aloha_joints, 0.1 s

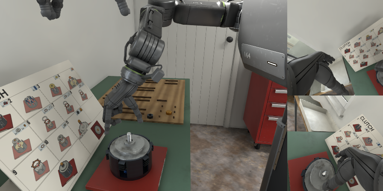R joints 98 6 -109 90 68 -63 79, 515 91 150, -14 -2 -99, 96 25 -14, 59, tips 13 -5 104, 16 86 105, 4 48 89, -8 34 55, -18 33 50. L joints 145 48 -124 102 98 -67 49, 538 224 420, 0 0 -100, -100 0 0, 81, tips 13 10 103, 18 -89 104, 3 -90 105, -11 -90 102, -24 -88 86. Torso joints 792. Base. Camera 477 526 410, -4 -92 -38, -100 5 -3
[2.524, 0.831, -2.169, 1.779, 1.707, -1.173, 0.859, 1.00, 0.013, 0.010, 0.103, 0.018, -0.089, 0.104, 0.003, -0.090, 0.105, -0.011, -0.090, 0.102, -0.024, -0.088, 0.086, 1.710, 0.101, -1.902, 1.572, 1.188, -1.092, 1.383, 0.73, 0.013, -0.005, 0.104, 0.016, 0.086, 0.105, 0.004, 0.048, 0.089, -0.008, 0.034, 0.055, -0.018, 0.033, 0.050, 0.792, 0.000, 0.000, 0.000]

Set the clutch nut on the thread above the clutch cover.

[2.524, 0.831, -2.169, 1.779, 1.707, -1.173, 0.859, 1.00, 0.013, 0.010, 0.103, 0.018, -0.089, 0.104, 0.003, -0.090, 0.105, -0.011, -0.090, 0.102, -0.024, -0.088, 0.086, 1.710, 0.101, -1.902, 1.572, 1.188, -1.092, 1.383, 0.73, 0.013, -0.010, 0.103, 0.013, 0.088, 0.104, 0.005, 0.036, 0.063, -0.008, 0.034, 0.055, -0.017, 0.033, 0.050, 0.792, 0.000, 0.000, 0.000]
